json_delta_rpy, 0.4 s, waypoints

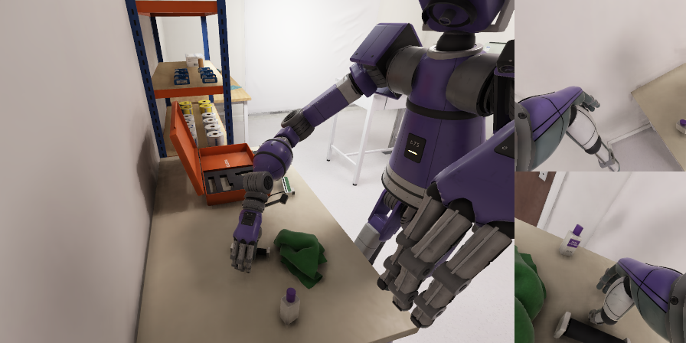R 514 -35 26, 16 21 -96, 59 76 27, 41, tips 15 19 125, 21 75 125, 4 75 125, -12 76 122. L 461 345 411, 0 0 -100, -100 0 0, 96, tips 15 12 123, 21 -106 124, 4 -106 125, -13 -107 122. Base. Camera 675 431 599, -32 -80 -50, -93 38 -1

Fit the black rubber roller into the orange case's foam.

{"right": {"position": {"x": -17.7, "y": -40.8, "z": 43.4}, "rotation": {"roll": 0.1, "pitch": -0.4, "yaw": 6.0}, "grip": 0.44, "thumb": {"thumb_x": 0.1, "thumb_y": 0.0, "thumb_z": 0.0}, "index": {"index_x": 0.0, "index_y": 0.1, "index_z": 0.0}, "middle": {"middle_x": 0.0, "middle_y": -0.2, "middle_z": 0.0}, "ring": {"ring_x": 0.0, "ring_y": -0.1, "ring_z": 0.0}}, "left": {"position": {"x": 0.1, "y": -0.1, "z": 1.0}, "rotation": {"roll": 0.0, "pitch": -0.1, "yaw": 0.0}}, "base": {"forward": 0.2, "left": 0.0, "turn_left": 0.0}}
